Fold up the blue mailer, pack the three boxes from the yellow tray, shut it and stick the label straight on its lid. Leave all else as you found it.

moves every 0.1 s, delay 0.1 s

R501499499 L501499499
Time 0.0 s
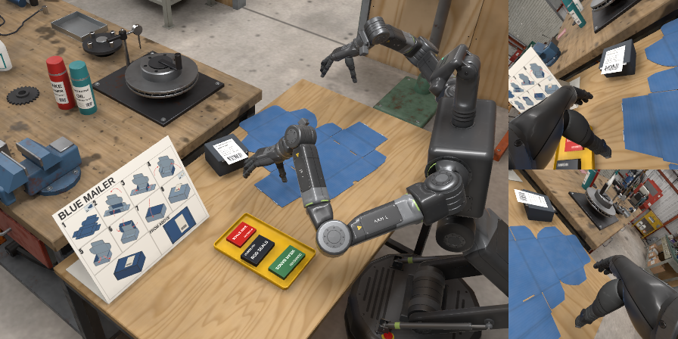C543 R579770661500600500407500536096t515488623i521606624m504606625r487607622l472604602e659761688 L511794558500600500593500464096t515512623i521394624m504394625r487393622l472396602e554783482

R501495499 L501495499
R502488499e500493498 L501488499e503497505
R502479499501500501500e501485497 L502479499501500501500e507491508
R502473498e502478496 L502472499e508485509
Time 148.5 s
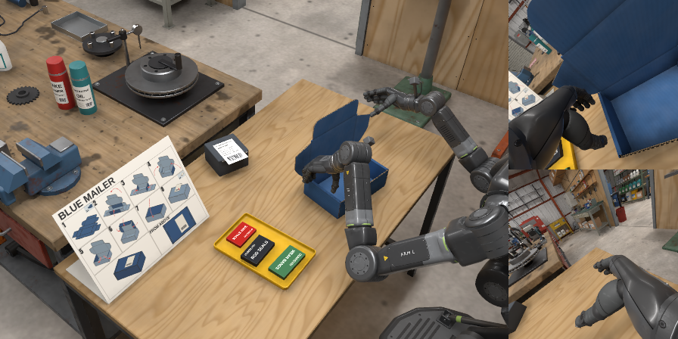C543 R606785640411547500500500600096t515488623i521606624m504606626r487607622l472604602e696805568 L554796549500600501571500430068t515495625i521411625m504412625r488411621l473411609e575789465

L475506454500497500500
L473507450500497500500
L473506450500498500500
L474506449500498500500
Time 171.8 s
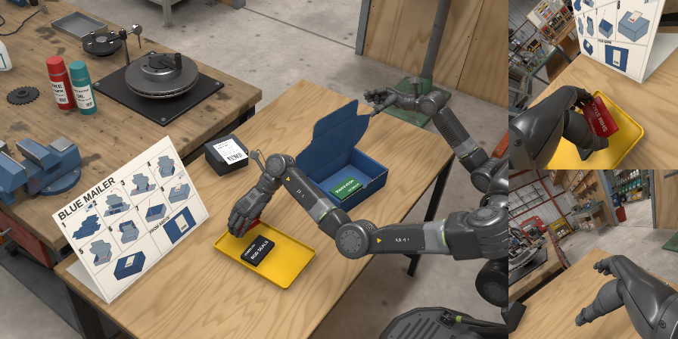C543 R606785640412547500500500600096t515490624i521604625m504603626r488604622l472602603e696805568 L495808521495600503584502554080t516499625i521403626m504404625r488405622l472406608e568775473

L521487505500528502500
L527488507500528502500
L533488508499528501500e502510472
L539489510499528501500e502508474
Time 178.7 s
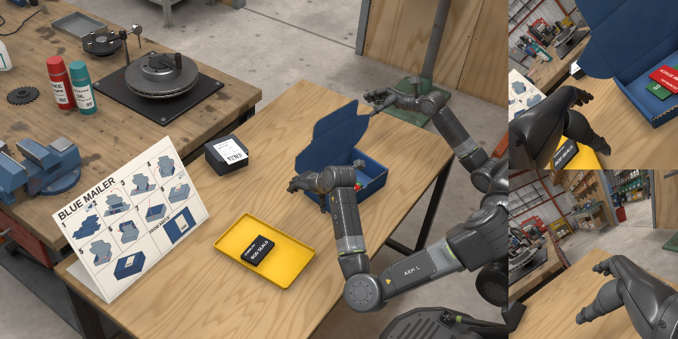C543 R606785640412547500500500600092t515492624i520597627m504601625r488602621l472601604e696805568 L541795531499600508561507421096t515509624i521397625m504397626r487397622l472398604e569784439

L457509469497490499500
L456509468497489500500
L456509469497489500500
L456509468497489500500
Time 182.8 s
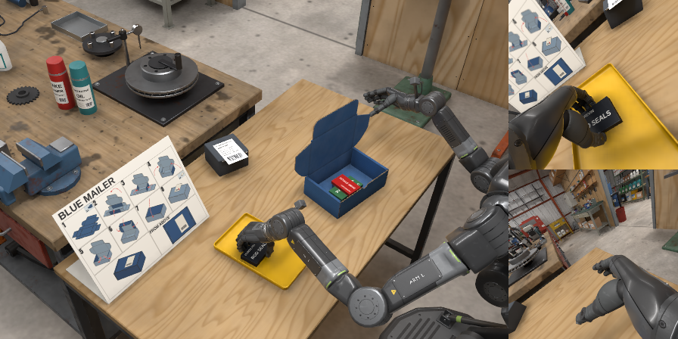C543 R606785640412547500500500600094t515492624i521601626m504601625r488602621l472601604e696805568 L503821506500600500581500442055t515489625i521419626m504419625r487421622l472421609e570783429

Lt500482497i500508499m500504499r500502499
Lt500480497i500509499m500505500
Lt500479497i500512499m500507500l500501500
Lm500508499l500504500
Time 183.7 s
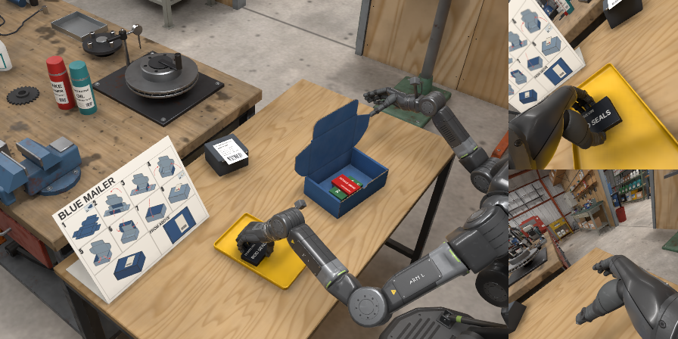C543 R606786640412547500500500600095t515492624i521600626m504602626r488602621l472601604e696805568 L504819506500600500581500442052t516488625i521420625m504420625r487420622l472425609e570783429

L512467507501505502500
L519473511502506502500
L526478516502506502500
L535483522502507502500
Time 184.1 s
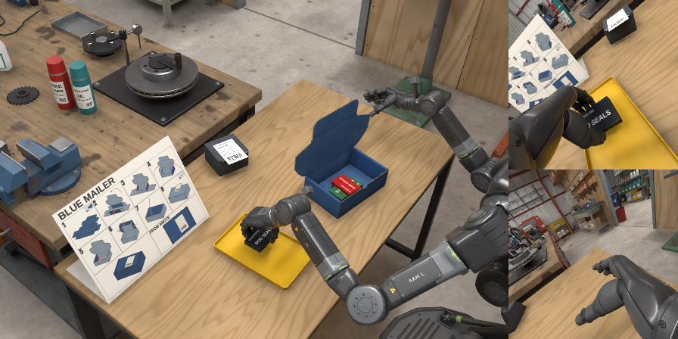C543 R606785640412547500500500600096t515490624i521601626m504603626r488604621l472603603e696805568 L508806509498600502578503438052t515488625i521421626m504420625r487420622l472425609e568780428

L542485528502506502500
L546486531501506501500
L546487531501506501500
L546488531502506501500
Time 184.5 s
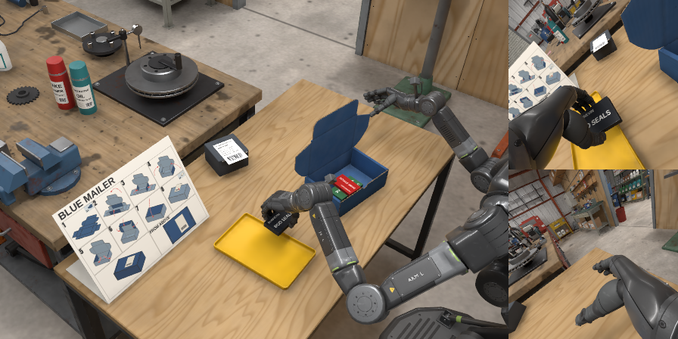C543 R606785640412547500500500600096t515490624i521601626m504603626r488604621l472603603e696805568 L524800519495600505572506431052t515488625i521421625m504420625r487420622l472425609e569782431

L547488532502505501500
L545490533501504501500
L543492535500504501500
L541495537499503499500
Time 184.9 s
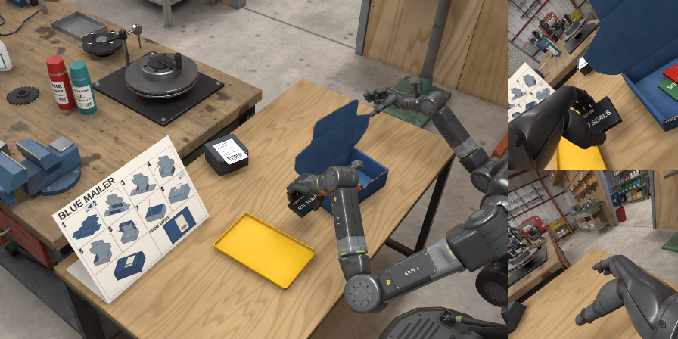C543 R606785640412547500500500600096t515490624i521601626m504603626r488604621l472603603e696805568 L543795533494600507567509426052t515488625i521421626m504420625r487420622l472425609e570785442

L540497539499502498500
R501499499 L538500540498501498500
L536501541497500498500
L536501541497500498500e511496546
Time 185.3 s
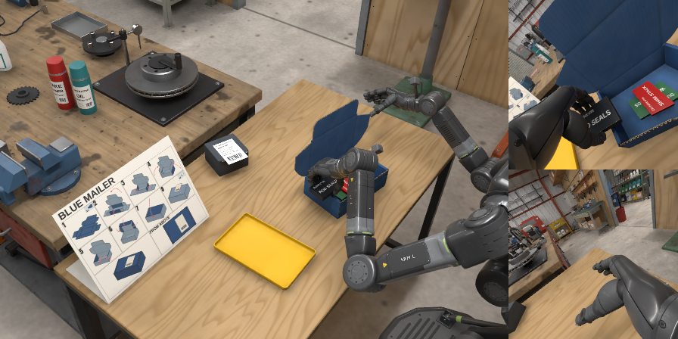C543 R606786640412547500500500600096t515490624i521601626m504603626r488604621l472603603e696805568 L560795549496600505565507424052t515488625i521421626m504420625r487420622l472425609e573787459

L535501540498500498500e512495543
L530503535499500498500
R499499498 L525506528499500498500e509494527
R492498494 L518510519e502492515
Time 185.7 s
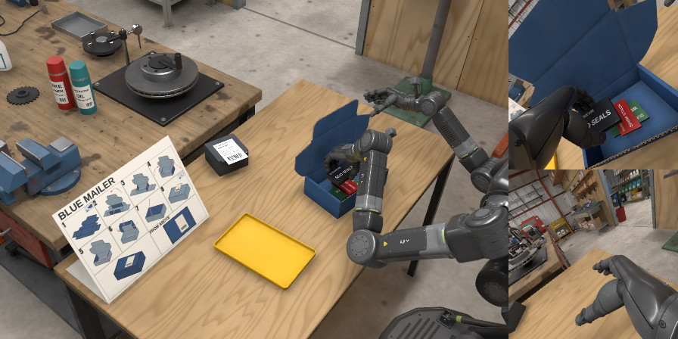C543 R606786640412547500500500600096t515490624i521601626m504603626r488604621l472603603e696806568 L574796565499600501565502424052t515488625i521421626m504420625r487420622l472425609e578786477

R486498489e494499500 L511515512e502497507
R488499490e497499502 L506523506500500500500
R496498496 L503528502
L502529500
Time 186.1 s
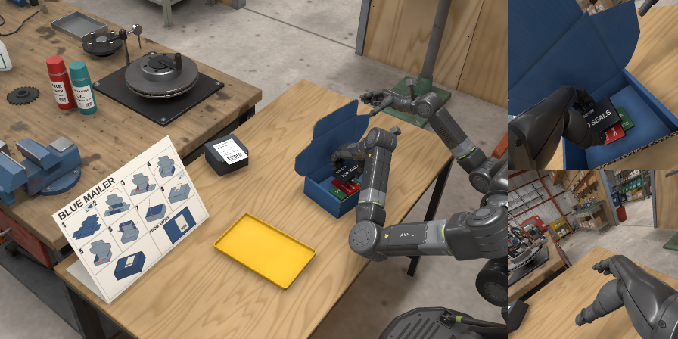C543 R602786638412547500500500600096t515490624i521601626m504603626r488604621l472603603e695805567 L579803572500600500565500424052t515488625i521421626m504420625r487420622l472425609e580785481

R501498499500500500500 L501527499
L500520498
L499515498
L500507499
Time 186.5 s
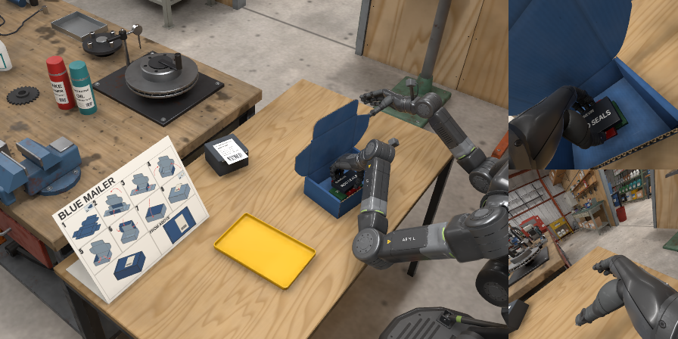C543 R602786638412547500500500600096t515490624i521601626m504603626r488604621l472603603e695805568 L580814572500600500565500424052t515488625i521421626m504420625r487420622l472425609e583790478

hold
hold
hold
L500505498
hold
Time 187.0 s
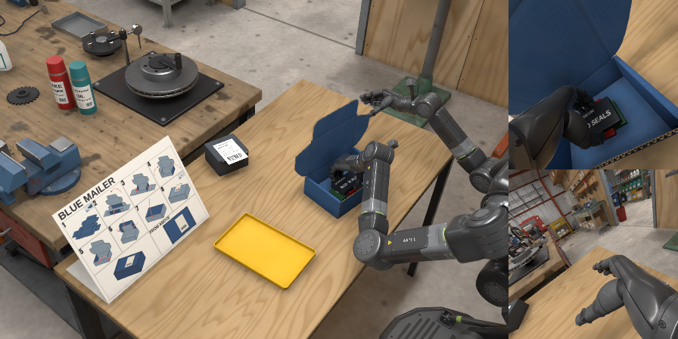C543 R602785637412547500500500600096t515490624i521601626m504603626r488604621l472603603e695805568 L580815572500600501565501424052t515488624i521421626m504421625r487421621l472425609e583790478

hold
R499499499
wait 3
R490499487t500507501i500498500m500496500r500494500l500496502e501499501 Lt500469493i499516497m501510497r501504500
R483499475i500498500e499501496 Lt501466492i499518496m501511497
R492499472502500501500m500495500r500494500e503506490 Lt501465492i499519496m500512497
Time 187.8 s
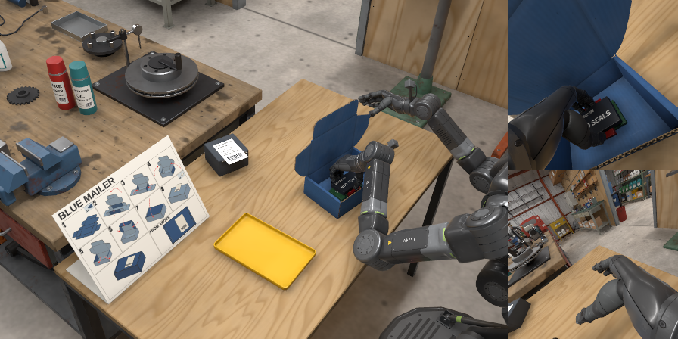C543 R599785634412547500500500600090t515494625i521598627m504601625r488600621l472600604e695805568 L580815572500600501565500424052t515488624i521421625m504421625r488421622l472425609e583790478

R505499474502500502500t500503500m500495500r500494500e515509490
R512499476503500502500t500503500i500504498m500495500r500494500e523508493 Li500518497r500504500
R511499475503499502500t500503499i500505498m500495500r500494500l500503499e520508490 Lt502466492
R506500474t500502500i500509498m500495500r500494500l500503498e512509485 Lt502467493i500517498m501511498
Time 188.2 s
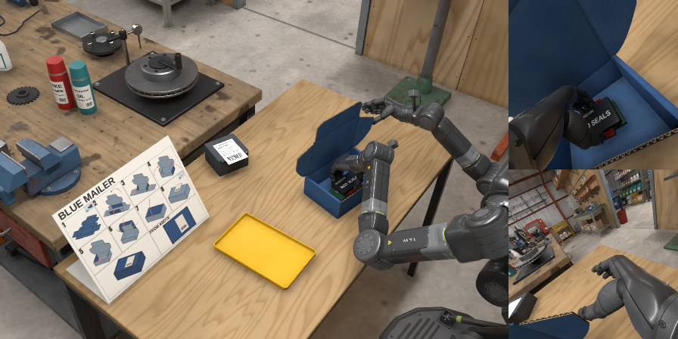C543 R601785624411545502500496600079t515501625i521595627m504595625r488592621l472599605e700808564 L580815572500600500565500424051t515488624i520422625m504421625r488421622l472425609e583790478

R501501474500498501500t500502500m500495500r500494500e506507486 Lt502468493
R495501476500492500500t501503500m500495500r499494500e508502499 Lt502469494
R490501477500485499500t501501499m500495500r499494500e512495514 Lt501470494i500516497m500510497
R486500481500482499500t501501499m500495500r500495500 Lt501471494i500515497
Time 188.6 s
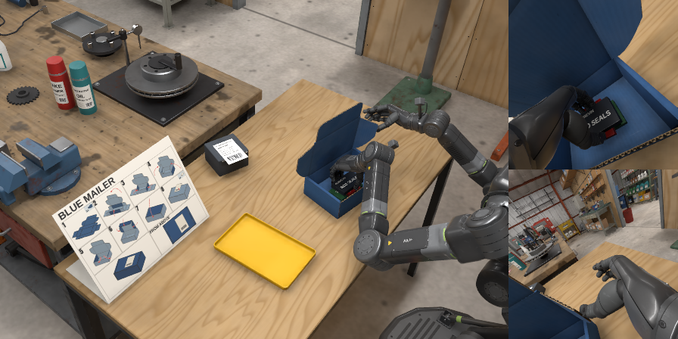C543 R601786613410544495492495600072t515508625i521602626m504588625r487585621l473599605e704810560 L580815572500600501565501424051t515488624i521422626m504421625r488421622l472425609e583790478

R485500482500481499500t500502500m500495500r500495500 Lt501472495m500510498
R484500483501481499500t501504500m500495500r500495500
R483499484501483499500m500495500r500495500
R484499487500486499500t501502500m500495500r500495500
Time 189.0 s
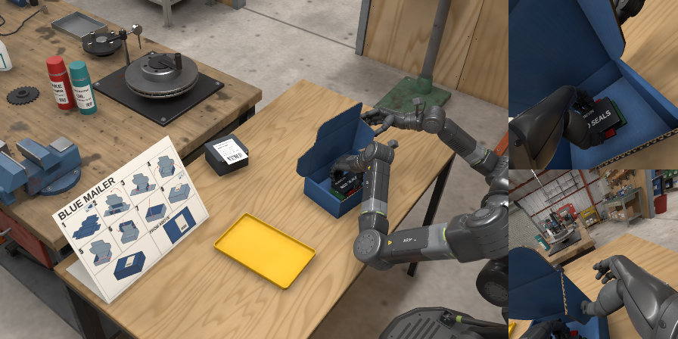C543 R595786606416545471465495594063t515514624i521602625m504582626r487578621l473599605e708806570 L580815572500600501565501424051t515488624i521422625m504421625r488421622l472425609e583790478

R484499490499489498500t501502500m500495499r500495500
R485498492499491498500t501502501m500495500r500496500
R486498492499492499500t501502500m500495500r500496500 Lt502470494
R487498494499493499500t501502500m500496500r500496500
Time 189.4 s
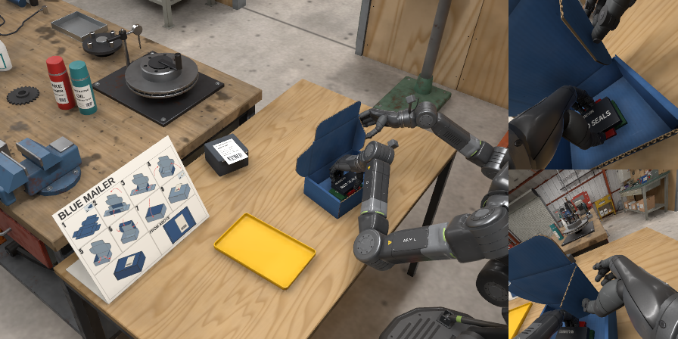C543 R589786601422547458451497587056t514518624i521602625m504575625r488572621l473599605e705801576 L580815572500600501565501424051t515488624i521422625m504422625r488421622l472425609e583790478

R488499495499494499500t501502500m500495500r500496500
R488499496499495499500t501502500m500495500r500496500
R489499496499495499500t501498500m500495500r500496500
R490498496500495500500t501496500m500495500r500496500
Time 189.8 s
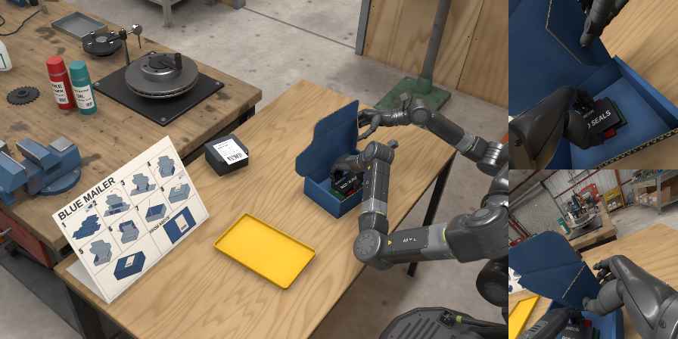C543 R585786599427547450443499582051t514520624i521602625m504569625r488567621l473599605e702798580 L580815572500600501565501424051t515488624i521422625m504422625r488421622l472425609e583790478

R491498497500496500500t501497500m499495500r500496500
R493499498t501498500m499495500r500496500
R494499498m500495500r500496500
R495500498t501499500m500495500r500496500
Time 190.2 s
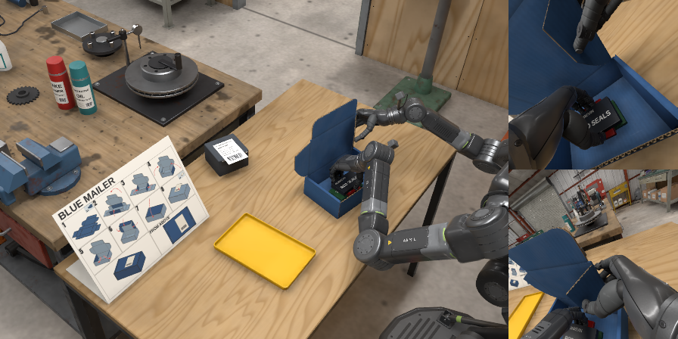C543 R582785599430547446439500579052t514516624i521602625m504563625r488562621l473599605e698796581 L580815572500600501565501424051t515488624i521422625m504422625r488421622l472425609e583790478

R495500498m500495500r500496500
R496500499m500495500r500496500
R496499499t502505500i500499500m500499499r499508501l500498501
R497499499t502518498i500493502m500497498r500518500
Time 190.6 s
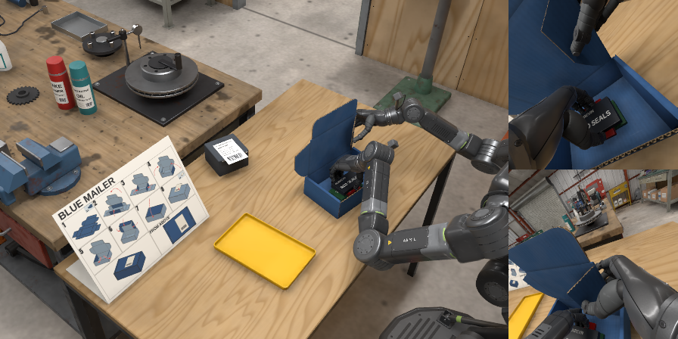C543 R580786599430547446439500579051t514514624i521602625m504557626r488558621l472599605e697796581 L580815572500600501565501424051t515488624i521422625m504422625r488421622l472425609e583790478

R498499499t503529494i500487503m501494497l500497501
Rt503528492i500487502m501492496l500498501
Rt502520494i500488501m501487495r500502500l500497501
Rt500510497i500491499m500486495r500495500l500497501
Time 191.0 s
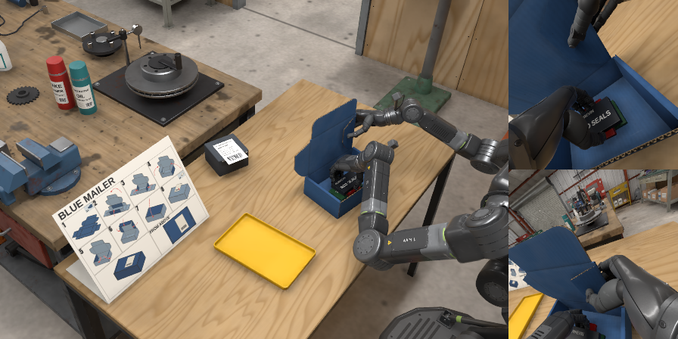C543 R579786598430547446439500579019t516537620i521586629m504556624r488576621l473593608e696796581 L580815572500600501565501424051t515488624i521422625m504422625r488421622l472425609e583790478

Rt500510497i500494498m500485494l500499500
Rt501512496i500496498m501484493r500494500l500495501
Rt502522493i500489496m504479492r500494500
Rr500489500l500496501
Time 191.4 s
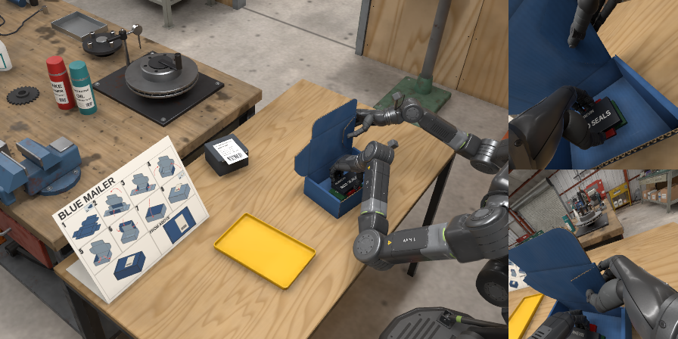C543 R580785599430547447439499579014t515536621i521577627m504554625r488570622l473589609e696796581 L580815572500600501565501424051t515488624i521422625m504422625r488421622l472425609e583790478

Ri500494498m502479490r500491500l500498501
Rt502522491m503478488r500493500
Rt502523491i500499500r500496500
hold
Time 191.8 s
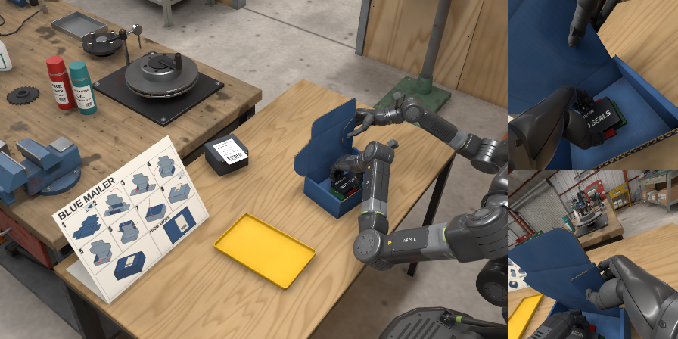C543 R580785599429547447439499580009t515537623i521568624m503554628r488559622l473586610e696796581 L580815572500600501565501424051t515488624i521422625m504422625r488421622l472425609e583790478

hold
hold
Rt501522491m503477487l500501500
hold
hold
Rm503476486l500501500
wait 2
R505501498499501499500t500511496m502487494
R512501499499503499500t500501500m500499500
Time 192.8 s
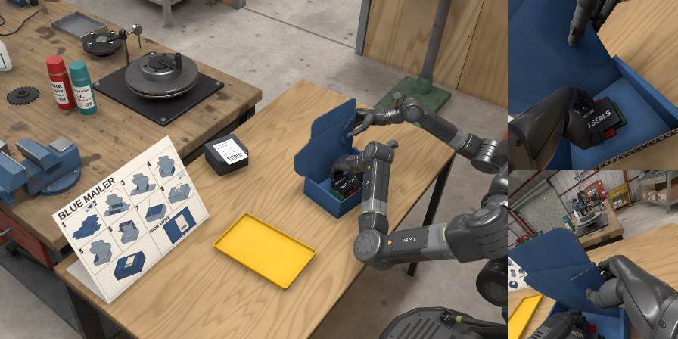C543 R580785599429547447439499580008t515538623i521568624m503554628r488558622l472588610e696796581 L580815572500600501565501424051t515488624i521422625m504422625r488421622l472425609e583790478

R517501503500506499500t500499500i500501500m500501500r500501500
R520500507500509500500t500499500i500502500m499501499r500502500l500501500
R520499509500510500500t500499499i500503500m500501498r500502500l500502499
R518499509500510500500t500499499i500503500m500500498r500502499l500503499
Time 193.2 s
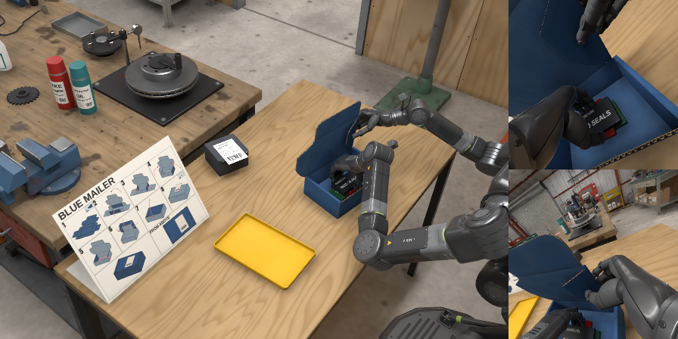C543 R585785600426547452446499584014t515534624i521569624m503558629r488560622l472588610e702799579 L580815572500600501565501424051t515488624i521422625m504422625r488422622l472425609e583790478

R515499509500511500500t500491500i500510501m501508499r500507500l501506498
R513500509499511500500t500483501i500516502m501518496r500512500l499511496
R512499509500511500500t500481501i500519501m501522497r500515500l499513494
R513500507501510499500t500481500i500519500m500514498r500518500l500510495
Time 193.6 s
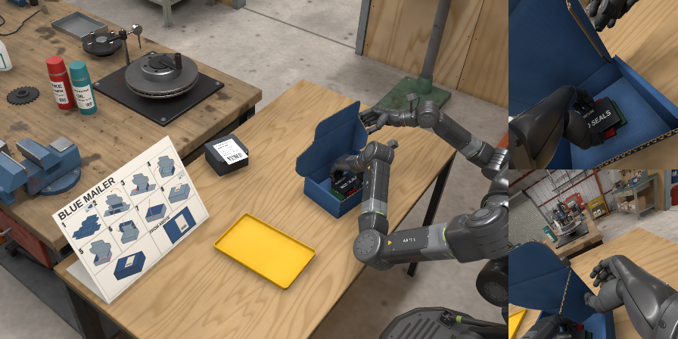C543 R592785605419547465460500592034t515525624i521580625m504568627r488568622l472594608e706802575 L580815572500600501565501424051t515488624i521422625m504422625r488421622l472425609e583790478

R520502493503505495500t500482500i500515500m500517500r500515501
R527504478506498490500t500482500i500510499m500518500r500519499l500504498e524499502
R530505470508495487500t500483500i500506499m500519500r500520499e528496506
R531506468508494487500t500487499i500504499m500514500r500514499
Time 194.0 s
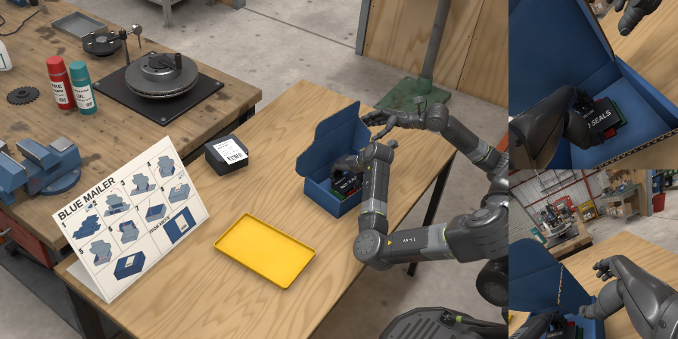C543 R600787603420553473467498594081t515501625i521601625m504592626r488590623l472604603e711804573 L580815572500600501565501424051t515488624i521422625m504422625r488422622l472425609e583790478

R531506469508494487500r500507500
R530507469508494487500r500504500
R530507468508494486500r500503500
R529506470508494487500 Lm500511497r500504499
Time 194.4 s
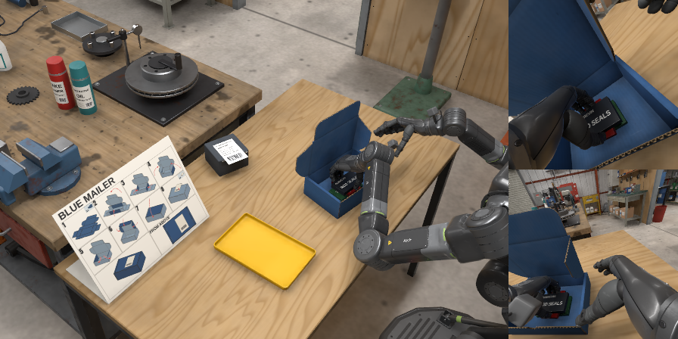C543 R614790590433570475459494591096t515489623i521606624m504606626r488605622l472605602e722802574 L580815572500600501565501424051t515488624i521422625m504422625r488421622l472425609e583790478

R518504480505496492500
Rt500499500
hold
hold
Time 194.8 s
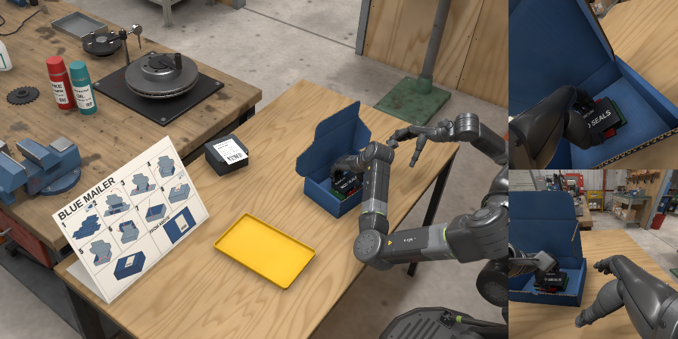C543 R622792582443579477454492589096t515488623i521605624m504606626r487607622l472605602e727801574 L580815572500600501565501424051t515488624i521422625m504422625r487422622l472425609e583790478

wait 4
R499500499
hold
hold
hold
L500501499t500484498i500508499m500505498r500502500
L500497499t499500500i500501500m500501500r500501500
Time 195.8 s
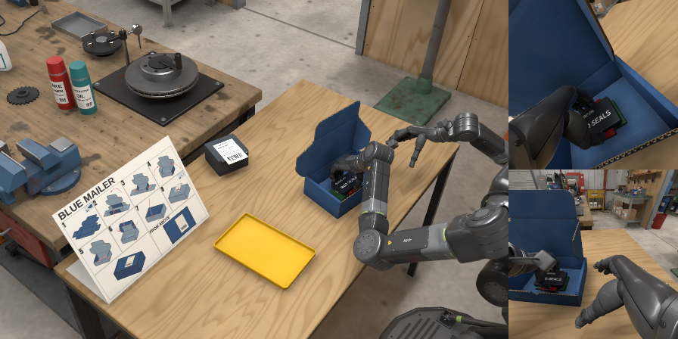C543 R622792582443579477454493588096t515487623i521605624m504606626r487607622l472605602e726801574 L580815572500600501565500424051t515488624i521422625m504422625r487422622l472425609e583790478

L500497499500500500500t500501500i500499500m500499500r500499500l500499500
L500494499t500501500i500498500m500498500r500498500l500498500
L500477498t500501500i500498500m500498500r500497500l500497500
L501460497i500497500m500497500r500497500l500496500
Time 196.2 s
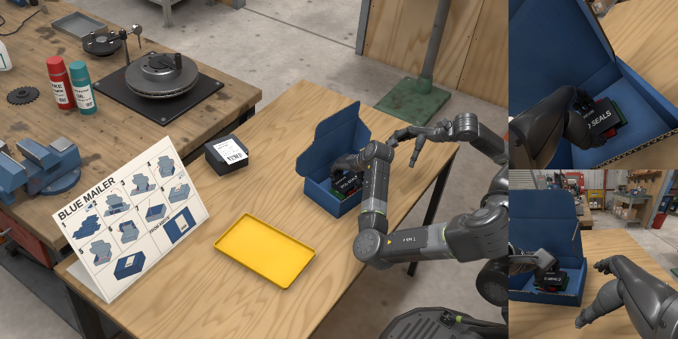C543 R622792582443579477454493588096t515487623i521605624m504606626r487607622l472605602e726801574 L580813572500600500565500424057t515491624i521419625m504420625r487420622l472424609e583790479

L500457496t500506500i500492500m500492500r500491500l500488500
L498465494501499499500t500510500i500487500m500487500r500487500l500483498e486483503
L493475489503498498500t500513500i500485500m500484500r500485500l500483495e485487493
R497499497501499498500 L487482483505497497500t500513499i500489500m500485500r500488499l500487495
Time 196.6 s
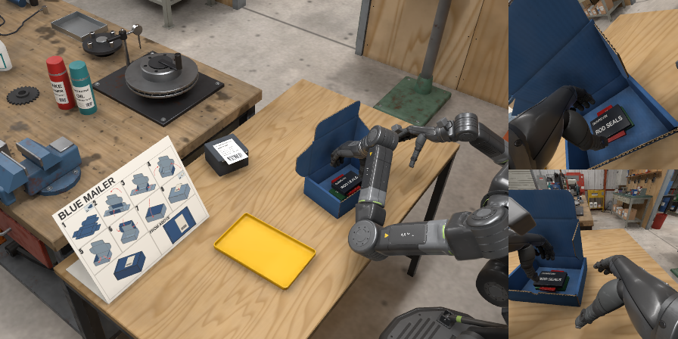C543 R622792582443579477454493588096t515487623i521605624m504606626r487607622l472605602e726801574 L579797570501600502565501424076t515499625i521408626m503409625r487408622l472408608e579784481

R484500487505496491500 L481487475507495496500t500508499r500491500
R470501477509492484500 L475491468509494495500i500496500l500494497
R462501471512490480500 L468492461512492493500r500497500
R461501470513490479500 L465493457514491492500
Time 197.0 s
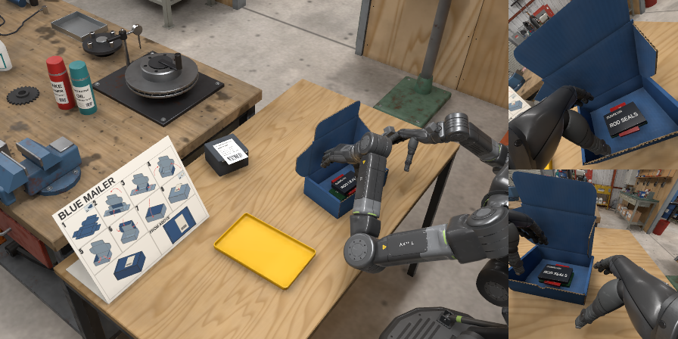C543 R614793576458589480446493584096t515487623i521605624m504606626r487607622l472605602e714800578 L571792560506599513571505430096t515510624i521398625m503397625r487397622l472399604e574785471

R462501470513490480500 L465492455514491492500
R464501472513490481500 L466491456514491492500
R468502477511492483500e445477496 L468492463513492493500e501502451
R472502484508494487500e457475500 L471494472512493494500
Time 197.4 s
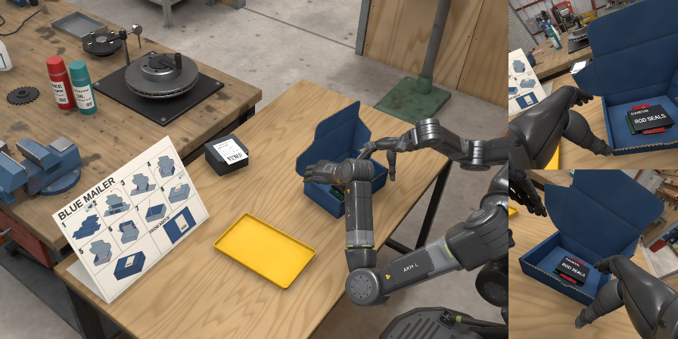C543 R599795565488599493433497574096t515487623i521605624m504606626r488607622l472605602e684793579 L556789543515593535580509441096t515510624i521397625m503396625r487396622l472397603e573789448

R476503495505496491500e472476505 L472495483511493494500
R478504504503497495500e482477509 L472496493510493494500
R476506514e489476513 L470497504511492494500
R474508520e492476513 L466499512512491493500
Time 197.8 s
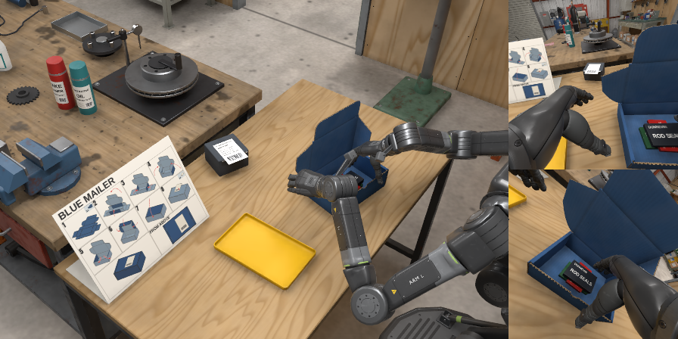C543 R589797564501600500429500570096t515487623i521605624m504606626r488607622l472605602e670783581 L543787538518584550587510451096t515510624i521397625m503396625r487396622l472397603e574789436

R476508520500500501500e494484508 L460499517514490492500
R482510515 L454498521516489491500
R490515508 L452498522517489491500
R495520504 L453498522517489492500
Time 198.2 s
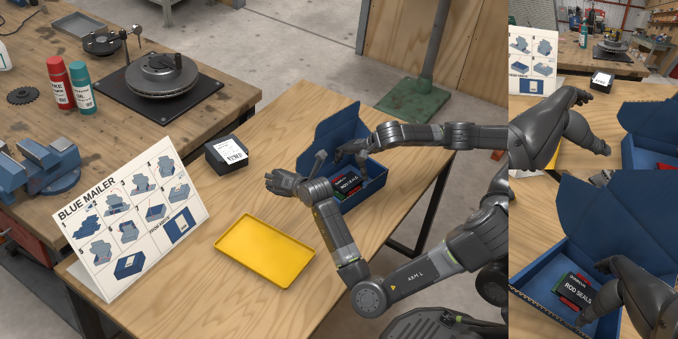C543 R580801572501600500429500570096t515487623i521605624m504606626r488607622l472605602e667776584 L526787546520569569594507466096t515510624i521397625m503396625r487396622l472397603e575792443

R499527502 L458499521516489493500
R500531501 L465499519514490493500
R501532500 L478499517510493495500
R502530500 L491498515506495497500
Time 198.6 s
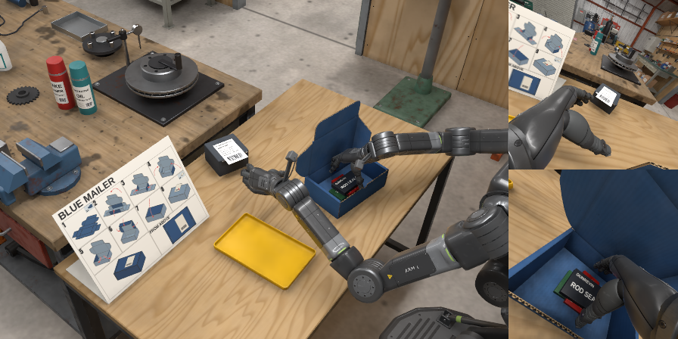C543 R578813573500600500429500570096t515487623i521605624m504606626r488607622l472605602e669781582 L509786555517551585598501480096t515510624i521397625m503396625r487396622l472397603e576791455

R502524500 L504498515503497499500
R502518500e503504498 L512498516
R501508500 L511498511
R502506500 L506499505
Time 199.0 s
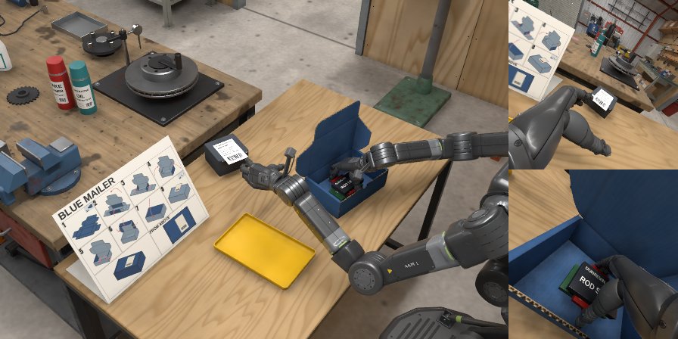C543 R578822572499600501429499570096t515487623i521605624m503606625r488607622l472605602e671784580 L510785561515547587599500483096t515510624i521397625m503396625r487396622l472397603e577792461

hold
hold
Rt501501501
Rm501501501 L508498503501500500500t500492501i500504500m501506500r500505500l500504502
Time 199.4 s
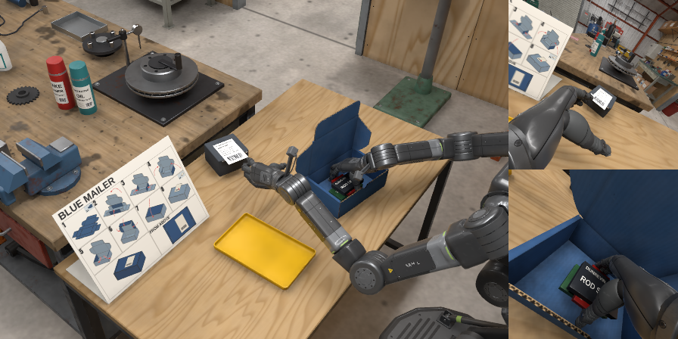C543 R578822572498600502429498570096t515487623i521605624m503606625r488607622l472605602e671784580 L511786562515547587599500483096t515510624i521397625m503396625r487396622l472397603e578792462

L521498509502500501500
Rt501502501 L528498507502501502500i500504500m500506500r500505500
Rm502501501 L527498496503501503500t500496500i500504500m500506500r500505500
L523499485503500503500t500496500i500505500m500506500r500505500
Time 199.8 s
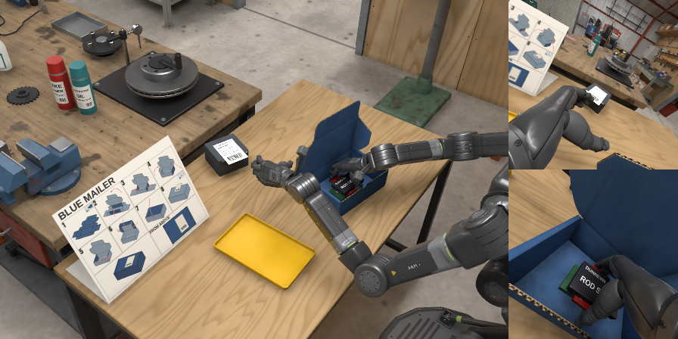C543 R578822572498600502429497570096t515487623i521605624m504606625r488607622l472605602e671784580 L519785564514545588598502483084t515502625i521402625m504403625r487402622l472401605e581795462

L523501482503500502500t500496500i500504500m500505501r500505500l500497499
Rt500502501 L524501486502501502500t500497500i500504500m500505501r500505500
L525502491t500498500i500504500m500505500r500505500l500498499
L526502497500504500500t500498500i500504500m500505500r500505500
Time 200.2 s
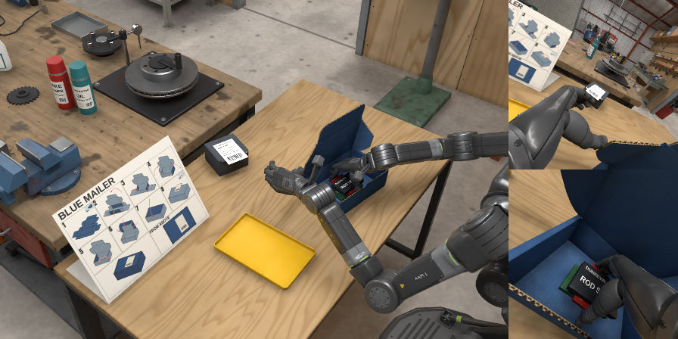C543 R578822572498600502429497571096t515487623i521605624m504606625r488607622l472605602e671784580 L528785557513542590598506483069t515494625i521409626m504410626r487408622l472399604e588802454

L526502504499511500500i500504500m500505500r500505500
Rt501502501m501501501 L524502509499517501500t500499499i500504500m500505500r500505500
L522500512499519501500i500504500m500505500r500505500
L521500513499519501500t500498500i500505500m500505500r500505500
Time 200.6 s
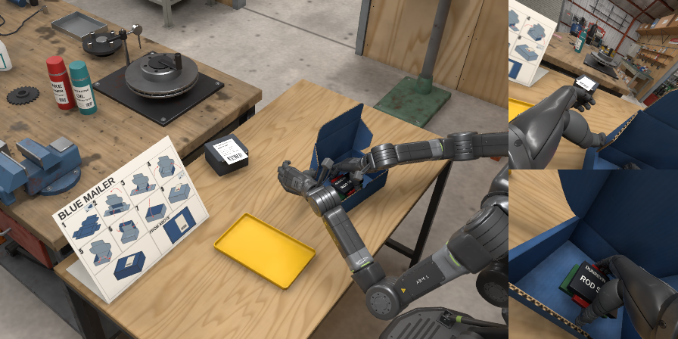C543 R578822572498600502429498571096t515488623i521605624m504606625r488607622l472605602e671784580 L538786558528543586594507466058t515489624i521414625m504417626r487415622l472398604e588802449

L519500515498519501500t500497500i500505500m500505500r500505500
L516499515498516500500t501497500i500505500m500506500r500505500
L513498515499513500500t501498500i500505500m500506500r500505500
Rm502502500 L511498514499510499500t501498501i500505500m500506500r500505500
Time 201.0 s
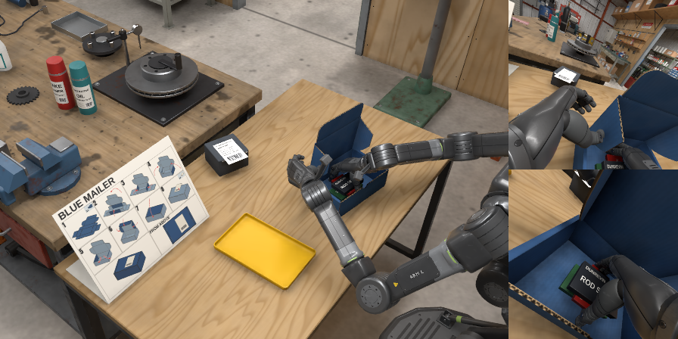C543 R578822572498600502429497571096t515488623i521605624m504606626r488607622l472605602e671784580 L546786563547545575583506444046t514483624i521420626m504424626r487421622l472398604e581797449

L510498514498508499500t501498501i500505500m500506500r500505500
L509499513498507499500t501498500i500505500m500506500r500505500
L507499513499506500500t501496500i500505500m500506500r500505500
L506499512499506499500i500506500m500500499r500505500
